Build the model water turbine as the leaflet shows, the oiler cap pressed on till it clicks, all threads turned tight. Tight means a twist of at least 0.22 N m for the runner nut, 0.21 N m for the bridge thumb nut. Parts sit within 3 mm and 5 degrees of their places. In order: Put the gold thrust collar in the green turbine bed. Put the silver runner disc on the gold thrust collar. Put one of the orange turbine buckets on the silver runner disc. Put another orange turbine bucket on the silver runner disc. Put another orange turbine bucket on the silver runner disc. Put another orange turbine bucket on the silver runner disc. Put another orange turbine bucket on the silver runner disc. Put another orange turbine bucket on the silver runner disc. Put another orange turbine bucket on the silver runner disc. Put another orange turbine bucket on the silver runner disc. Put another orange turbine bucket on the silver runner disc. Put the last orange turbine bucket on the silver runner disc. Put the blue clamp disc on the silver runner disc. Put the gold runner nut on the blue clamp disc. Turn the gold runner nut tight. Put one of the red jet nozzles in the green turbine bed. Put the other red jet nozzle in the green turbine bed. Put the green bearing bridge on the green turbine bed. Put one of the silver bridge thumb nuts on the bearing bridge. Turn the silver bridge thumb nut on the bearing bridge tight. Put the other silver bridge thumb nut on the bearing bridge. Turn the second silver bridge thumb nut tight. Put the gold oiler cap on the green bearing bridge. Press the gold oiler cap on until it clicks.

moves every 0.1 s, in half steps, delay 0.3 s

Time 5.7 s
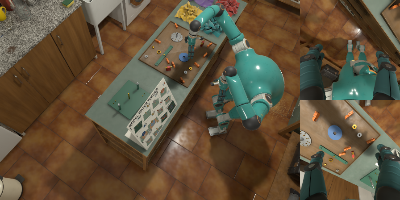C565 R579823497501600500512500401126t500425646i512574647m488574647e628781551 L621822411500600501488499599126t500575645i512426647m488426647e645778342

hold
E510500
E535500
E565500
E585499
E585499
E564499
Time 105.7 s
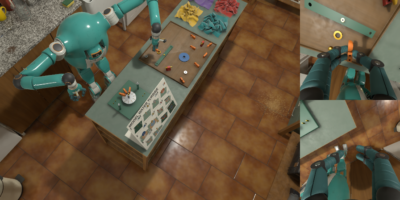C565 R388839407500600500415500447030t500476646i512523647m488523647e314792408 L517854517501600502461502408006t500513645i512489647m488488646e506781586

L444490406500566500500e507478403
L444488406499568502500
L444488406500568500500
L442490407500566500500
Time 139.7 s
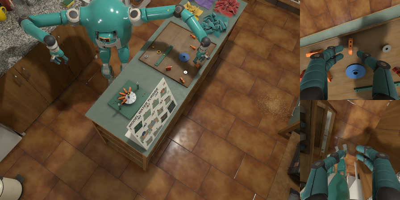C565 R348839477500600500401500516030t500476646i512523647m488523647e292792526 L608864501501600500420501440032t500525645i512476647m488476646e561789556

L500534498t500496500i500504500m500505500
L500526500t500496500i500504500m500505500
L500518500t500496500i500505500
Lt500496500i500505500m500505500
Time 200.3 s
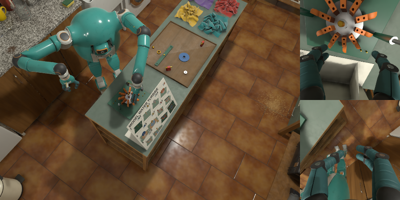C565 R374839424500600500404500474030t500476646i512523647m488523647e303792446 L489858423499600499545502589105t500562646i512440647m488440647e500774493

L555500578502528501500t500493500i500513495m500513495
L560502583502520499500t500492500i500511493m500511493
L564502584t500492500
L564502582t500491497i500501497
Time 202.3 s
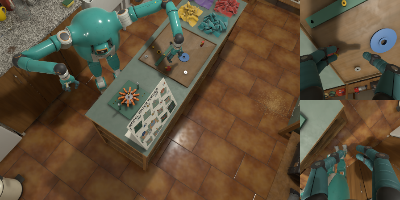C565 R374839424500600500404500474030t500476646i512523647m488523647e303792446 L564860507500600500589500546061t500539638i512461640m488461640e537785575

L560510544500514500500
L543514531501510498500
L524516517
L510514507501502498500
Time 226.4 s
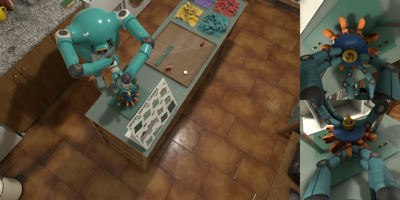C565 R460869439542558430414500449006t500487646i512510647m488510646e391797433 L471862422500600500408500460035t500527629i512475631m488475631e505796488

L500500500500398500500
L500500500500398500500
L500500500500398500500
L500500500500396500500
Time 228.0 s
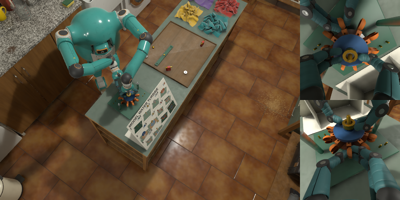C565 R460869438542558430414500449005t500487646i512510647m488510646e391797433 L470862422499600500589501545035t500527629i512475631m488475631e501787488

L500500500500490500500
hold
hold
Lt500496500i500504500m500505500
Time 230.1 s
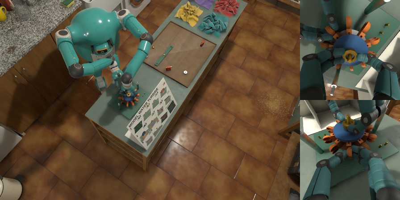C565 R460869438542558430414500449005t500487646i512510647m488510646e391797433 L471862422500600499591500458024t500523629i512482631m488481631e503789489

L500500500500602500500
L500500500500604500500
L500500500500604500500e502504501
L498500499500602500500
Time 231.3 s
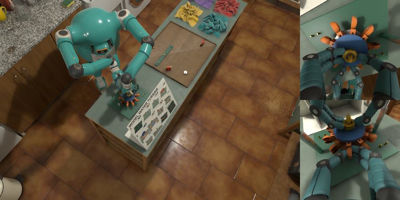C565 R460869438542558430414500449005t500487646i512510647m488510646e391798433 L471862422500600500404500473024t500523629i512482631m488481631e504796488

L499500502500602500500
L499500502500604500500
L501500502500604500500
L502500501500604500500
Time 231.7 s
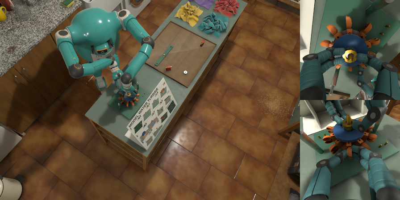C565 R460869438542558430414500449005t500487646i512510647m488510646e391798433 L471862422500600499408501539024t500523629i512482631m488481631e505798488

L502500501502602501500
L502500501500598500500
L502500501500580500500
L502500501500558500500e500496500
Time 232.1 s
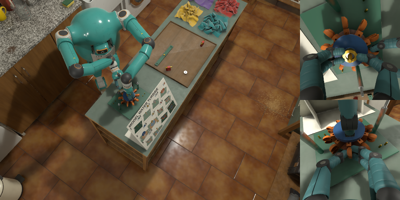C565 R460869438542558430414500449005t500487646i512510647m488510646e391798433 L470862422500600499463501593024t500523629i512482631m488481631e505799488

L502500501500532500500
hold
hold
L502500501500496500500t500487494i500512494m500513494
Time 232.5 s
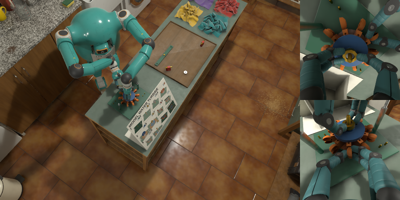C565 R460869438542558430414500449005t500487646i512510647m488510646e391798433 L470862422500600499516501599024t500523629i512482631m488481631e506799488

L502500501500492500500t500495498i500504498m500505498
L502500501500488500500t500501500i500499500m500499500
L502500501500484500500t500502500i500498500m500498500
L502500501500470500500t500504500i500496500m500497500
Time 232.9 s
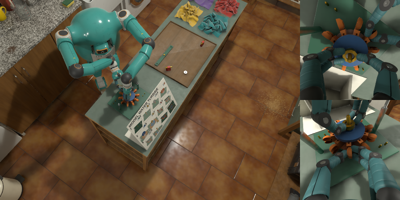C565 R460869438542558430414500449005t500487646i512510647m488510646e391798433 L470862422500600499517501599024t500523629i512482631m488481631e506799488

L500500500500452500500t500505500i500496500m500496500
L498500499500428500500t500503500i500493499m500495499
L498500499500408500500t500501500i500496499m500497499
L500500500500400500500t500499500
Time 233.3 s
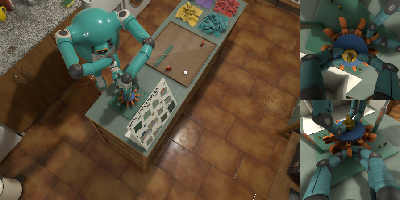C565 R460869438542558430414500449005t500487646i512510647m488510646e391798433 L471862422500600499498501600030t500526629i512479632m488478631e506799489

L500500500499398502500
L500500500499398502500
L500500500500396500500
L500500500500396500500e494486498
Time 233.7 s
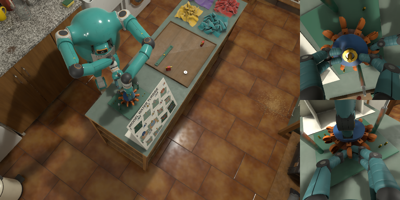C565 R460869438542558430414500449005t500487646i512510647m488510646e391798433 L471862422500600499435501576036t500528629i512474631m488475631e505798488

L500500500500396500500
L500498500500396500500
L500502500500398500500
L500500500500398500500
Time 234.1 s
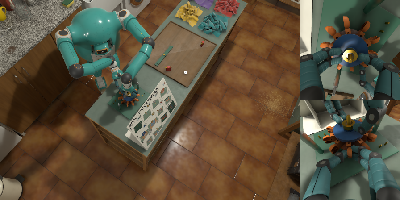C565 R460869438542558430414500449005t500487646i512510647m488510646e391797433 L471862422500600499400500508035t500527629i512474631m488475631e505796489

L500500500500396500500
L500500500500396500500
L500500500500398500500
L500500500500398500500
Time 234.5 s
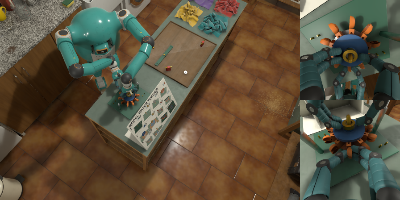C565 R460869439542558430414500449005t500487646i512510647m488510646e391797433 L471862422500600500424500435035t500527629i512474631m488475631e504795488

Ri500487494m500492497 L498498499500396500500
L500500500500398500500e496484501
L500500500500398500500
L500500500500396500500
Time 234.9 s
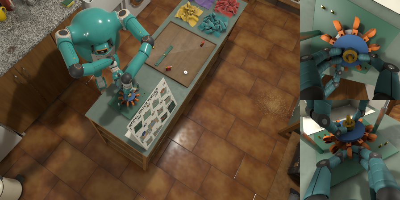C565 R460869439542558430414500449005t500487646i512510647m488510646e391797433 L471862422500600500491500400035t500527629i512474631m488475631e504793488

L500500500500398500500
L500500500500398500500
L500498500500398500500
L499500502500398500500
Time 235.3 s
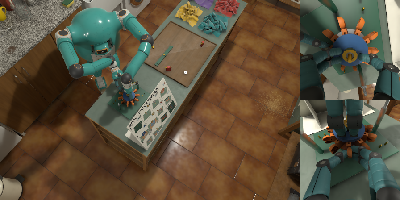C565 R460869438542558430414500449005t500487646i512510647m488510647e391798433 L471862422500600500564500423035t500527629i512474631m488475631e503790488

L500500500500396500500
L500500500500396500500
L500500500500400500500
L500500500500420500500e493484502
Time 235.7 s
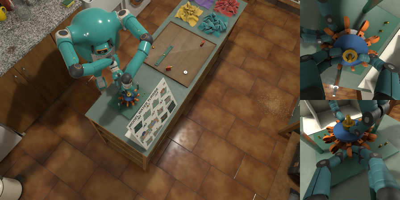C565 R460869438542558430414500449005t500487646i512510647m488510647e391798433 L471862422500600500599500490035t500527629i512474631m488475631e502788488

L500500500500442500500
L500500500500468500500
hold
hold
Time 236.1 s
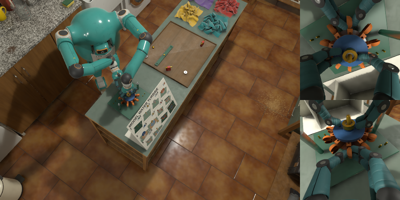C565 R460869438542558430414500449005t500487646i512510647m488510647e391798433 L471862422500600500584500554035t500527629i512474631m488475631e500785488

Lt500498500i500501500m500501500
Lt500494500i500505500m500505500
L500500500500502500500
L500500500500504500500t500499500i500505500m500505500
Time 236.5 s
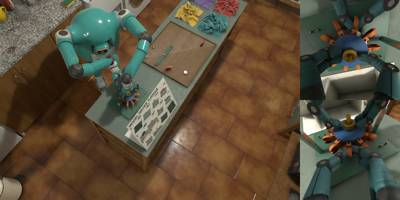C565 R460869438542558430414500449005t500487646i512510647m488510647e391798433 L471862422500600500579500561035t500527629i512474631m488475631e500785488

L500502500500506500500t500503500i500505500m500505500
L500502500500506500500i500505500m500500499
L500502500500506500500i500505500m500499500
L501502502500508500500t500493497i500504498m500505498
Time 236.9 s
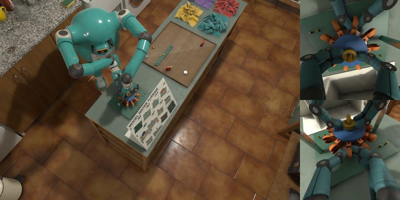C565 R460869438542558430414500449005t500487646i512510647m488510647e391798433 L471862422500600500581500559028t500525630i512480631m488480631e500785488

L501500502500514500500t500487494i500508495m500510496
L502500501500528500500t500491496i500506496m500507497
L502500501500546500500t500491497i500508496m500508497
L502500501500572500500t500490496i500509495m500510496
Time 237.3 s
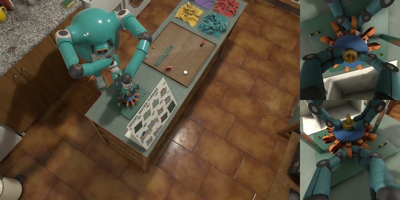C565 R460869438542558430414500449005t500487646i512510647m488510647e391798433 L471863422500600500585500553025t500523629i512481631m488481630e500786488

L502500501500592500500t500488495i500511494m500511495
L500500500500602500500t500487493i500512493m500513494
L500500500500604500500t500485492i500514492m500514493
L500500500500602500500t500484492m500515493
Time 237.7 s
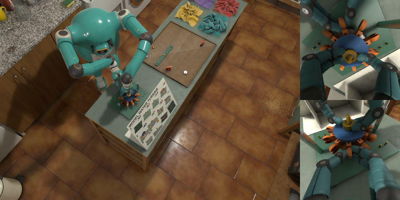C565 R460869438542558430414500449005t500487646i512510647m488510647e391798433 L471863422500600499600500505025t500523629i512481631m488480630e502788489

L500500500498602499500
L500500500498602499500
L500500500501604498500e500504500
L500500500501604498500
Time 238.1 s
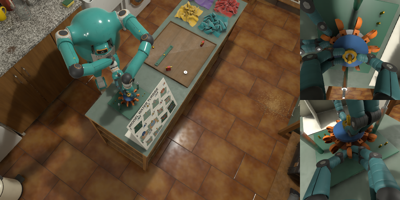C565 R460869438542558430414500449005t500487646i512510647m488510647e391798433 L471863422499600499574500433025t500523629i512481631m488480630e503791489

L500500500500604500500
L500500500500602500500
L500500500500602500500
L499500502500604500500
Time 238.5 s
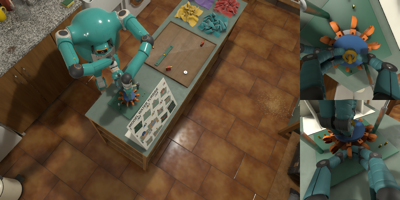C565 R460869438542558430414500449005t500487646i512510647m488510647e391798433 L471863422500600500505500400024t500523629i512481631m488481630e504793489

L499500502498604499500
L499500502498602499500
L499500502500602500500
L499500502500602500500e500502500
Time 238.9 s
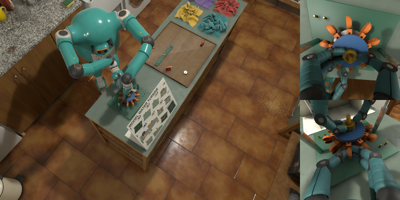C565 R460869438542558430414500449005t500487646i512510647m488510647e391798433 L471863422500600499434499425024t500523629i512481631m488481630e505795488

L499500502500604500500
L499500502500604500500
L501500502500604500500
L501500502500602500500
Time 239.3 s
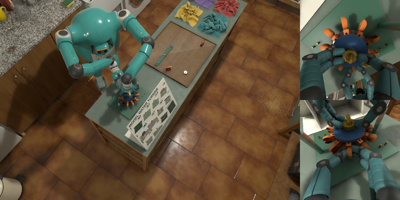C565 R460869438542558430414500449005t500487646i512510647m488510647e391797433 L471863422500600500400500493024t500523629i512481631m488481630e505797488

L501500502500602500500
L501500502500602500500
L501500502500604500500
L502500501500602500500
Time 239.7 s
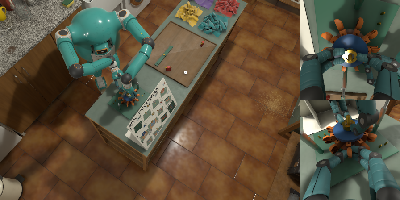C565 R460869438542558430414500449005t500487646i512510647m488510647e391797433 L471863422500600500424500565024t500523629i512481631m488481630e505799488

L502500501500600500500e503502503
L502500501500582500500
L502500501500558500500
L502500501500532500500
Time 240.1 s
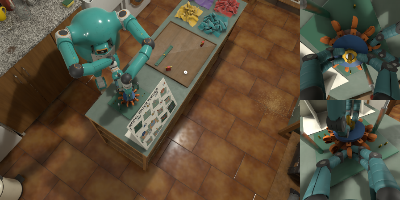C565 R460869439542558430414500449005t500487646i512510647m488510647e391797433 L470863422500600499491501600024t500523629i512481631m488481630e505800488

hold
hold
L502500501500496500500t500488494i500511495m500512494
L502500501500492500500t500496498i500504498m500504498
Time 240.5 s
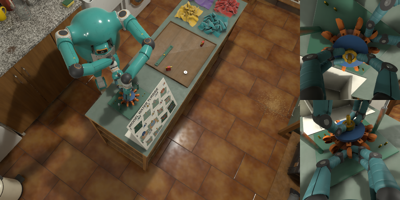C565 R460869438542558430414500449005t500487646i512510647m488510647e391797433 L470863422500600499519501598024t500523629i512481631m488481630e505800488

L502500501500488500500t500501500i500499500m500499500
L502500501500484500500t500502500i500498500m500498500
L502500501500470500500t500503500i500496500m500497500
L500500500499452502500t500504500i500496500m500496500
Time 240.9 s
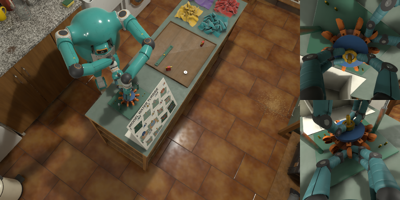C565 R460869438542558430414500449005t500487646i512510647m488510647e391797433 L470863422500600499514501599026t500523629i512481631m488480631e506800488

L500500500499428502500i500496500
L500500500502406501500t500501500i500496500m500497500
L500500500500398500500i500498500e496488499
L498500499500398500500
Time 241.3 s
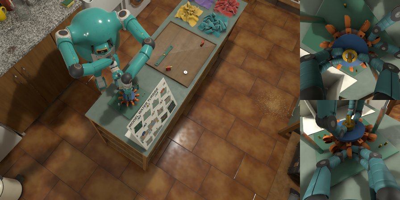C565 R460869438542558430414500449005t500487646i512510647m488510647e391797433 L471863422500600499478501598034t500527629i512477631m488476631e506800489

L500498500500398500500
L500500500500396500500
L500500500500398500500
L500500500500398500500
